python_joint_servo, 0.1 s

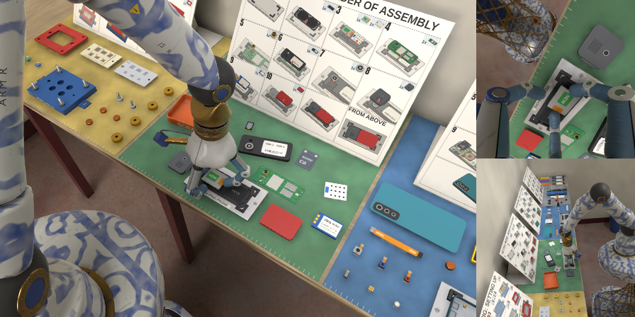R joints -32 34 -30 124 29 36 -27, 401 33 21, -12 -1 -99, 99 11 -12, 43, tips 0 -25 132, 28 15 133, -28 14 132. Torso joints 537. Base. Camera 141 -272 647, 44 39 -81, 65 -76 -1
arm.servo_j([-0.550, 0.596, -0.531, 2.171, 0.505, 0.630, -0.473])
arm.gripper.move(0.043)
arm.move_thumb(0.000, -0.025, 0.132)
arm.move_index(0.028, 0.015, 0.133)
arm.move_middle(-0.028, 0.014, 0.132)
torso.move(0.537)
base.move(0.000, 0.000, 0.000)

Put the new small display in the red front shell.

arm.servo_j([-0.541, 0.614, -0.517, 2.163, 0.514, 0.620, -0.483])
arm.gripper.move(0.028)
arm.move_index(0.025, 0.015, 0.132)
arm.move_middle(-0.025, 0.014, 0.132)
